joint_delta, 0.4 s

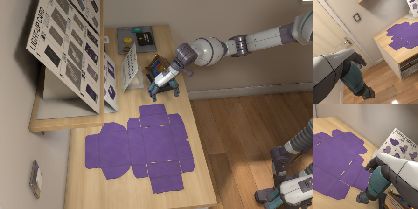R joints 56 39 -33 103 35 -83 32, 752 -243 923, -8 0 -100, 100 4 -8, 93, tips 22 1 154, 30 115 155, 6 115 154. L joints 4 63 42 130 69 -91 20, 482 511 1132, -3 0 -100, -100 0 3, 93, tips 22 -1 154, 30 -115 155, 6 -115 154. Torso joints 503. Base. Camera 945 945 2063, -9 -70 -71, -99 12 1

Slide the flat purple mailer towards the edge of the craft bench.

R521479492450495517480489t500507500i500495500m500493500 L578600275488446622630489t500493500i500505500m500507500 B500500500
